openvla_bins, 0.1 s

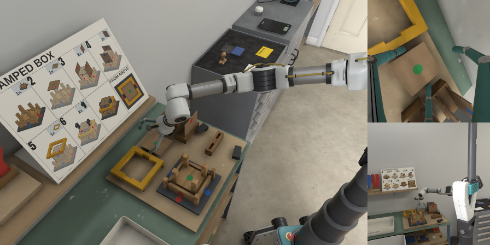R -146 73 1252, -44 40 81, 8 -88 48, 127, tips 0 -69 200, 61 35 200, -61 35 200. Base. Camera 1027, 1 -68 -73

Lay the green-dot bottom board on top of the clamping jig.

128 128 128 128 128 128 175 128 128 128 128 128 128 128 128 128 128 128 128
